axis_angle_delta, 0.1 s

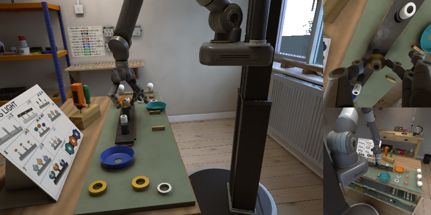R 514 164 133, 0 0 -100, -69 -72 0, 47, tips 0 -38 176, 30 94 176, 0 32 178, -30 98 175. Base. Camera 123 1091 476, 21 -91 -35, -98 -21 -3

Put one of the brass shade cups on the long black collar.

position: 0.0 0.0 -0.1; gripper: 4.9; thumb: 0.0 -0.2 0.0; index: 0.0 0.0 0.0; middle: 0.0 0.2 0.0; ring: 0.0 0.1 0.0
base: 0.0 0.0 0.0
